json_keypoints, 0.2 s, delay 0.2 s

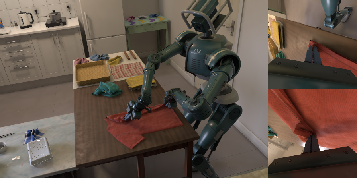R 574 51 812, 50 -40 -77, -1 89 -46, 2. L 282 -17 808, 1 -67 -74, 1 74 -67, 4. Base. Camera 743 1226 1656, -17 -86 -48, -97 24 -9
{"right": {"points": [514.4, 99.3, 904.3, 574.0, 41.3, 817.1, 573.9, 61.3, 806.7]}, "left": {"points": [281.5, 63.3, 897.2, 282.5, -8.0, 800.0, 282.1, -25.8, 815.9]}, "base": [0.0, 0.0, 0.000]}

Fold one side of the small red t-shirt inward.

{"right": {"points": [517.4, 91.9, 904.5, 573.1, 25.9, 820.2, 573.1, 47.4, 807.2]}, "left": {"points": [281.0, 56.9, 896.3, 281.9, -16.0, 800.5, 281.6, -30.9, 813.9]}, "base": [-0.1, -0.1, 0.000]}
